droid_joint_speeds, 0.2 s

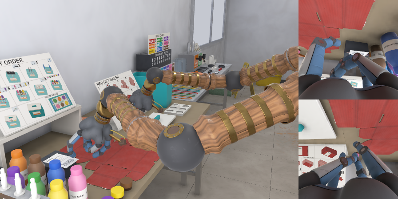R joints 31 60 -73 80 34 -82 0, 910 -192 865, 48 -10 -87, 68 68 29, 0, tips 0 27 161, 32 5 189, -1 36 190, -32 4 190. L joints 39 66 -82 83 45 -73 7, 901 225 858, 48 1 -88, -71 59 -38, 0, tips 0 -35 115, 44 0 179, 0 8 139, -45 0 179. Torso joints 302. Base. Camera 256 1012 1377, 40 -87 -29, -91 -42 0

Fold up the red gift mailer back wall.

[-0.05, -0.02, 0.01, -0.07, -0.09, 0.06, 0.10, 1.00, 0.000, 0.000, 0.000, 0.000, 0.000, 0.000, 0.000, 0.000, 0.000, 0.000, 0.000, 0.000, -0.02, -0.03, 0.03, -0.03, -0.09, 0.05, 0.11, 1.00, 0.000, 0.000, 0.000, 0.000, 0.000, 0.000, 0.000, 0.000, 0.000, 0.000, 0.000, 0.000, 0.001, 0.000, 0.000, 0.00]
